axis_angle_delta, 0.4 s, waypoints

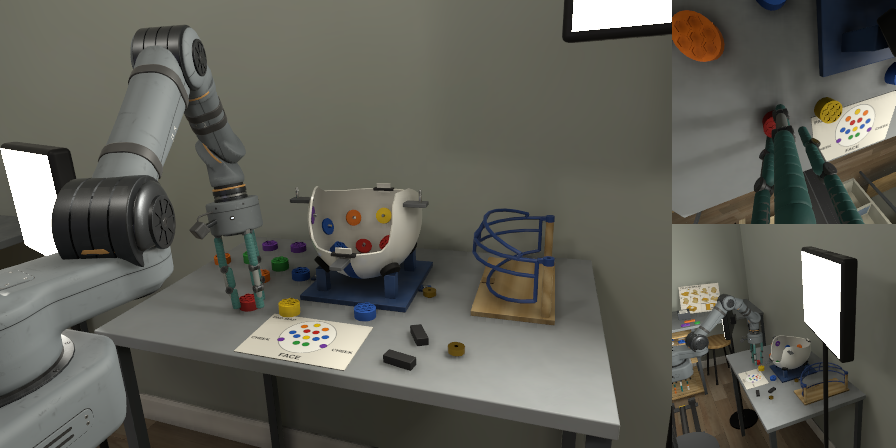R 570 37 24, -9 -15 -98, 50 -86 9, 47. Base. Camera -196 -488 437, 88 38 -29, 38 -92 -7

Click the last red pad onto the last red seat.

position: 2.0 -6.2 13.5; rotation: 0.58 -0.81 -0.14 10.8; gripper: 4.3
base: 0.0 0.0 0.0
